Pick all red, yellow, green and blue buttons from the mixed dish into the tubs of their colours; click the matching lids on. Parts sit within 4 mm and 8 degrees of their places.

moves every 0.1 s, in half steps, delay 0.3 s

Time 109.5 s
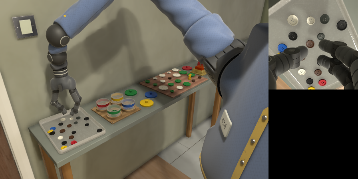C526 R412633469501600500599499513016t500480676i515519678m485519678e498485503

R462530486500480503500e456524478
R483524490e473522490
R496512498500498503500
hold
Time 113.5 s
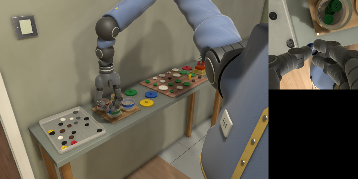C526 R471628469499600500591501542000t500487676i515509678m485509678e546492531

R538502584502494499500e578492504
R525510601502494499500e570506508
R518514601502494499500e554504505
R514518586502494499500e535504504
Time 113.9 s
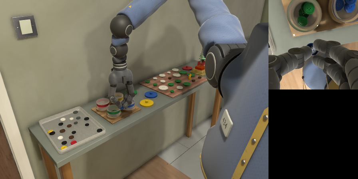C526 R482628482500600500589500546000t500487676i515509678m485509678e563486530

R511520569502494499500
R508522544
R504520522503498500500m500497499
R502510506t500502499i500500499m500500499
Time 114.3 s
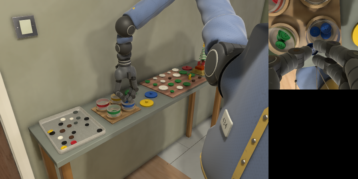C526 R485632499500600499587500549000t500487676i515509678m485509678e571487531

Rt500497500i500506500m500506500
Rt500494500i500509500m500509500
Rt500493501i500509501m500509501
R502496499t500495500
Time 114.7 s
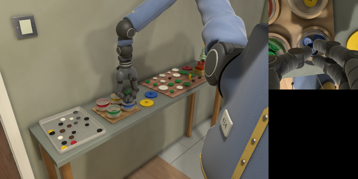C526 R485636504500600500586500551000t500487676i515509678m485509678e572488532

Rt500498500
Ri500501500m500501500
R498492494
R493482488
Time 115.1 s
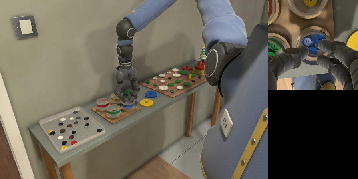C526 R486635504500600500586500551016t500480677i515518678m485518678e572488531

R482474476500498500500
R467472455500494500500
R453478440500494500500
R446488433500494500500
R444492432500494500500e432534516
